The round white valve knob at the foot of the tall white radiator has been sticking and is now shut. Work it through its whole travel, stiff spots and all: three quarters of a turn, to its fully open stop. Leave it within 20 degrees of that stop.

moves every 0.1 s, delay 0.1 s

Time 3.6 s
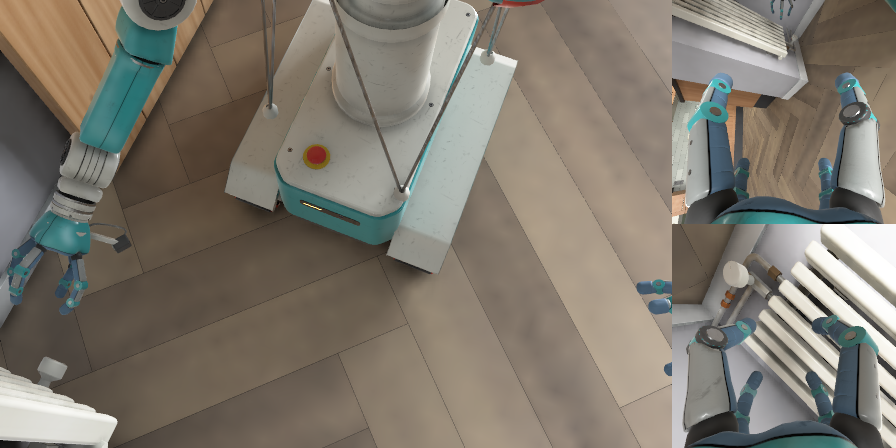C571 R390747309462539416475408469080t500454623i547500623m500547623r454500623e443673390 L594695283410540482498539592126t500573623i573500623m500427623r427500623e648632352

R500522501e500522497 L501522501e501514494
R500520501e504523499 L500519501e501514495
R501519500e505523499 L500519500e501514495
R500518500e506524501 L500518500e501514495
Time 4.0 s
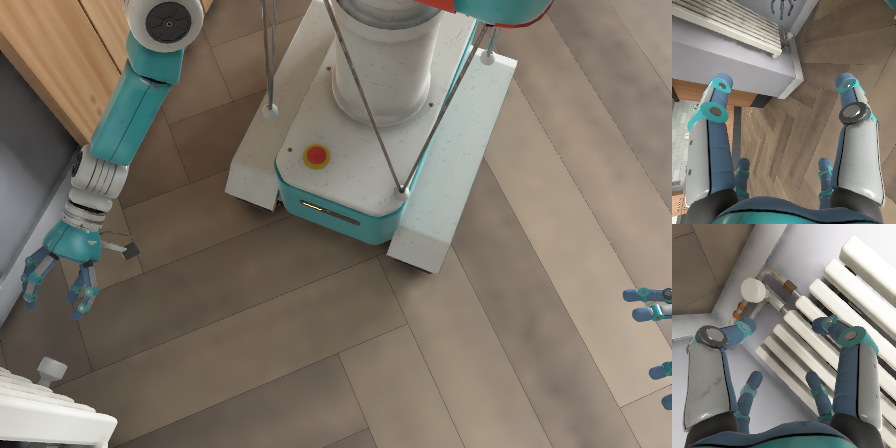C571 R390757309462539416475409468080t500454623i547500623m500547623r454500623e444682389 L594704283410540482498539592126t500573623i573500623m500427623r427500623e648639349

R500518501e506524501 L500518501e501514496
R500520501e504523500 L500520501e500515495
R500520500e503523499 L500520500e500515495
R500519500e504523500 L500520500e500515495
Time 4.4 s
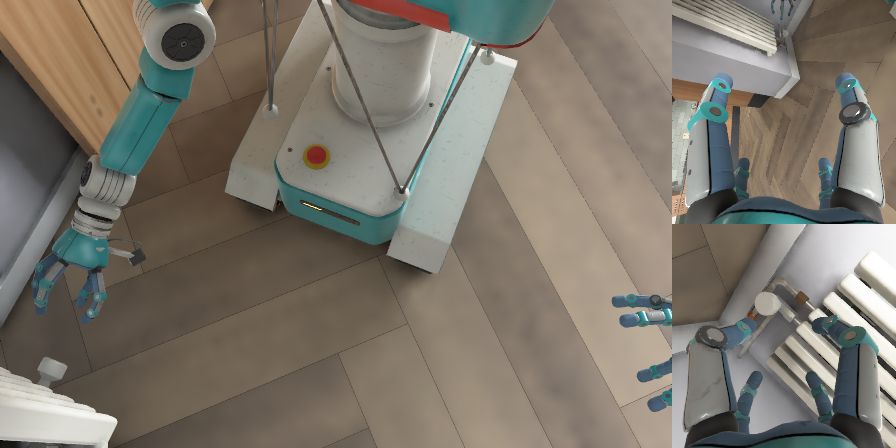C571 R390765309462539416475409468080t500454623i547500623m500547623r454500623e445690390 L594713283410540482498539592126t500573623i573500623m500427623r427500623e649643348

R500518500e505523500 L500519500e500515495
R500517500e505523501 L500518501e500514495
R501518500e504523500 L500518500e500514494
R500518500e504523500 L500518500e500514494
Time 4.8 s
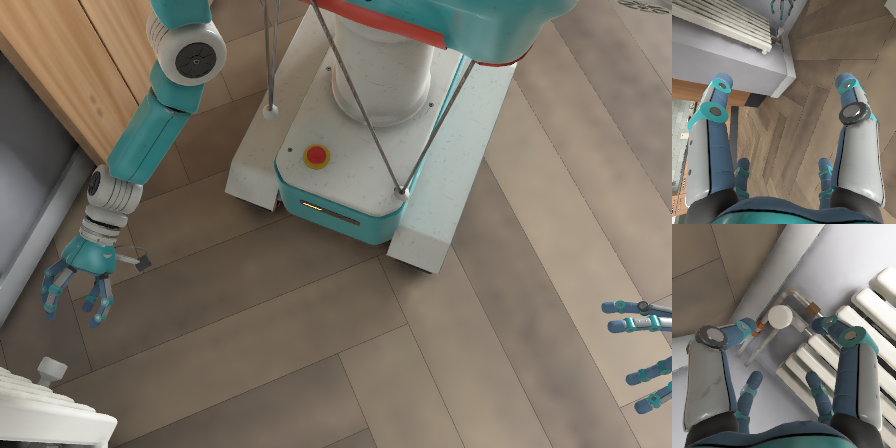C571 R390774309462539416475409468080t500454623i547500623m500547623r454500623e447701390 L594721283410540482498539592126t500573623i573500623m500427623r427500623e649650346

R499517499e504523500 L500518500e500513494
R500517499e503523500 L500518500e500513493
R500515498e504522501 L500516500e500511493
R499510499499500500500e507523503 L500511500e501507493
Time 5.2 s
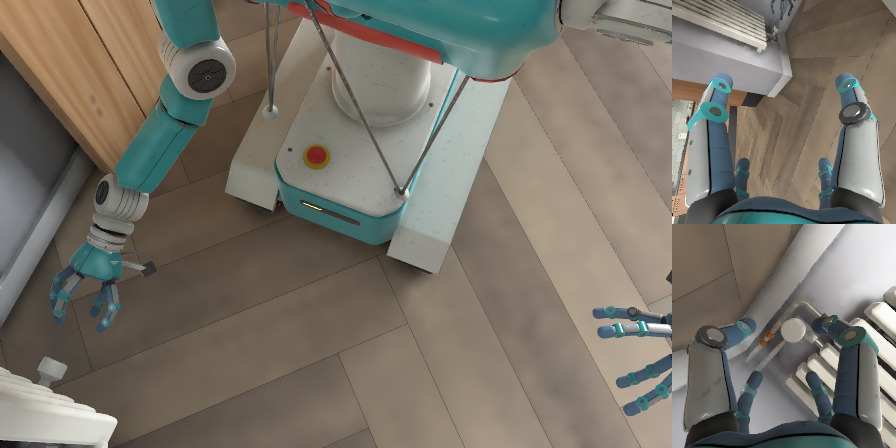C571 R390783309462539416475409468080t500454623i547500623m500547623r454500623e449711390 L594730283410540482498539592126t500573623i573500623m500427623r427500623e649656343

R499504499e506516503 L499505499e501502493
R500499499 L499501499499500501500e500498496
L500498500e499499497
R500499500 L501499500500500500500e500500501
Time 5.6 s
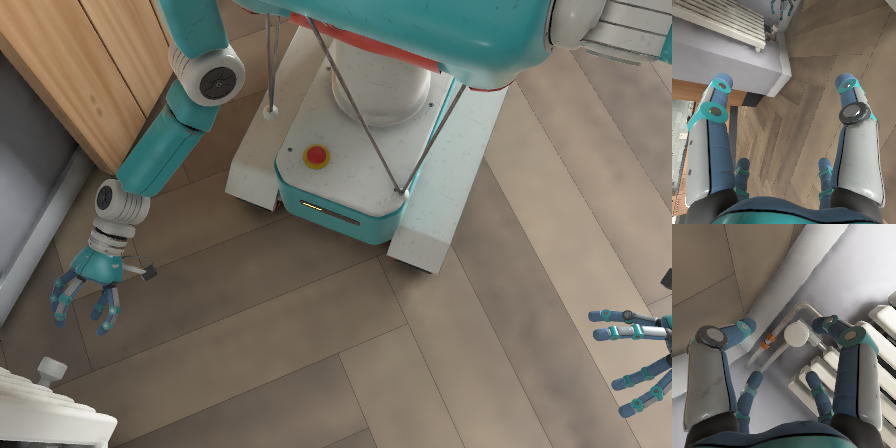C571 R390784308462539416475408469080t500454623i547500623m500547623r454500623e451717391 L594732282410539481498540592126t500573623i573500623m500427623r427500623e649657340

L500500501e500502501
Le500501500
hold
hold
